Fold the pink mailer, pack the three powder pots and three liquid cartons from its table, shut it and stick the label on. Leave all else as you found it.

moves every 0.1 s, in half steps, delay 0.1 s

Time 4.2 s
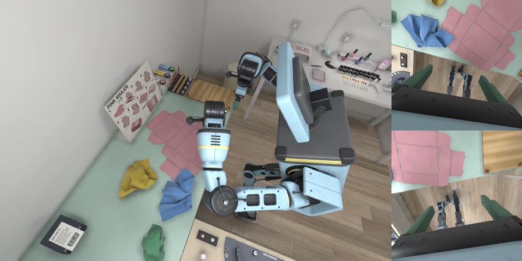C556 R569689433499600500533500594110e604670491 L522687365500600500532500595110e528665296

B541534465
B538532467
B535530469
B533528471
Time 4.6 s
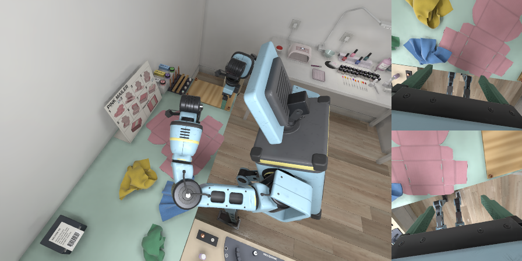C556 R555689433499600500543500590110e596670488 L501687370500600500542500591110e500665302

B530525474
B526522478
B522519481
B518516484
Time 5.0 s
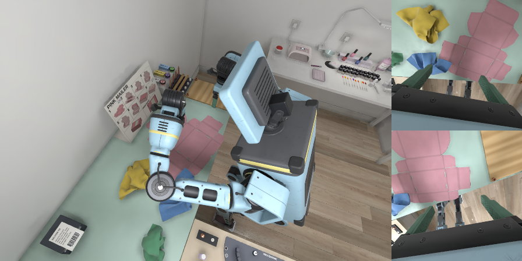C556 R544689434499600500550500587110e590670485 L486687376500600500549500587110e480665307

B514512487
B510509492
B505505496
hold
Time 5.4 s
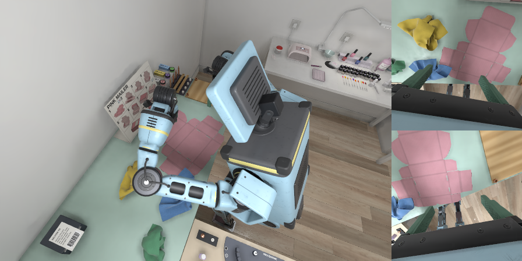C556 R540689435499600500553500585110e587670484 L479687379500600500553500585110e470665311

hold
hold
hold
hold
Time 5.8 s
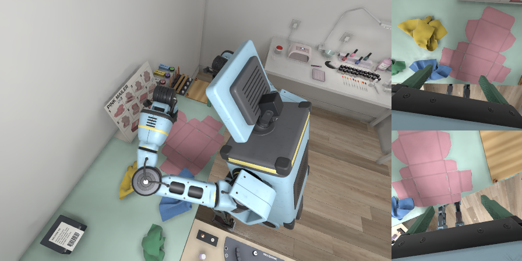C556 R540689435499600500553500585110e587670484 L480687379500600500553500585110e470665311

hold
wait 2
L502500501
L505502504501498496500
L510504507504496495500
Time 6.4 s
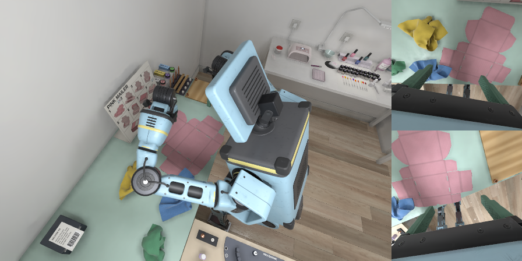C556 R540689435499600500553500585110e587670484 L479687379500600500553500585110e469665311

L516506511507494492500e499506498
L523506513508494488500e499502496
L531508515509492484500e499502496
L536508519510488480500e499508498
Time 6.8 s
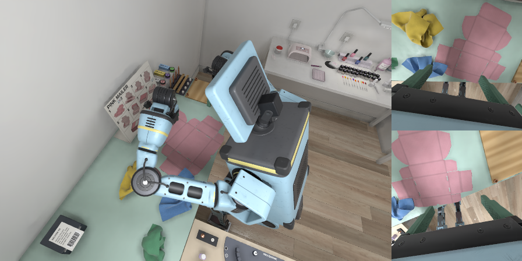C556 R540689435499600500553500585110e587670484 L483688382506600504549493587110e469666311

L542508521509484476500e498512493
L548504522510484472500e499510498
L553502524510482467500e498514493
L559498526509478463500e498514493
